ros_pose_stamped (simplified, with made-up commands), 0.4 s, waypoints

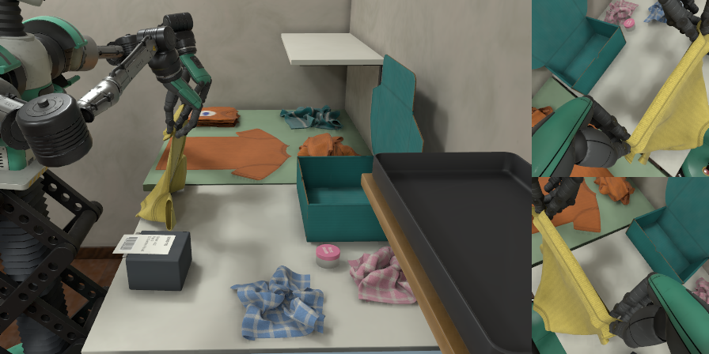R 403 -52 1060, -35 0 -94, 84 43 -32, 0, tips 14 37 125, 22 52 126, 3 52 126, -12 47 122, -28 49 110. L 403 167 1058, -34 0 -94, -85 42 31, 0, tips 14 -41 125, 22 -52 126, 5 -51 126, -12 -47 122, -28 -49 109. Base. Camera 595 -1175 1418, 2 92 -40, 100 -2 0
right_pose: {position: {x: 0.4031, y: -0.0516, z: 1.0597}, orientation: {x: -0.524, y: -0.833, z: 0.095, w: 0.150}}
right_gripper: {position: 0.0000}
right_thumb: {thumb_x: 0.0143, thumb_y: 0.0374, thumb_z: 0.1250}
right_index: {index_x: 0.0217, index_y: 0.0519, index_z: 0.1261}
right_middle: {middle_x: 0.0031, middle_y: 0.0515, middle_z: 0.1261}
right_ring: {ring_x: -0.0124, ring_y: 0.0474, ring_z: 0.1220}
right_little: {little_x: -0.0280, little_y: 0.0490, little_z: 0.1096}
left_pose: {position: {x: 0.4035, y: 0.1668, z: 1.0580}, orientation: {x: 0.528, y: -0.831, z: -0.094, w: 0.146}}
left_gripper: {position: 0.0000}
left_thumb: {thumb_x: 0.0143, thumb_y: -0.0408, thumb_z: 0.1248}
left_index: {index_x: 0.0215, index_y: -0.0520, index_z: 0.1262}
left_middle: {middle_x: 0.0048, middle_y: -0.0511, middle_z: 0.1256}
left_ring: {ring_x: -0.0124, ring_y: -0.0471, ring_z: 0.1219}
left_little: {little_x: -0.0280, little_y: -0.0489, little_z: 0.1088}
base: {forward: 0.0000, left: 0.0000, turn_left: 0.000}

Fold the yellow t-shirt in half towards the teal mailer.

right_pose: {position: {x: 0.4004, y: -0.0526, z: 1.0609}, orientation: {x: -0.524, y: -0.833, z: 0.094, w: 0.149}}
right_gripper: {position: 0.0005}
right_thumb: {thumb_x: 0.0204, thumb_y: 0.0786, thumb_z: 0.1022}
right_index: {index_x: 0.0185, index_y: 0.0260, index_z: 0.1131}
right_middle: {middle_x: 0.0051, middle_y: 0.0382, middle_z: 0.1190}
right_little: {little_x: -0.0279, little_y: 0.0490, little_z: 0.1096}
left_pose: {position: {x: 0.4008, y: 0.1663, z: 1.0593}, orientation: {x: 0.528, y: -0.832, z: -0.094, w: 0.144}}
left_thumb: {thumb_x: 0.0202, thumb_y: -0.0802, thumb_z: 0.1023}
left_index: {index_x: 0.0186, index_y: -0.0267, index_z: 0.1141}
left_middle: {middle_x: 0.0050, middle_y: -0.0398, middle_z: 0.1194}
left_ring: {ring_x: -0.0124, ring_y: -0.0470, ring_z: 0.1219}
left_little: {little_x: -0.0278, little_y: -0.0488, little_z: 0.1087}
base: {forward: 0.0198, left: 0.0084, turn_left: 0.000}
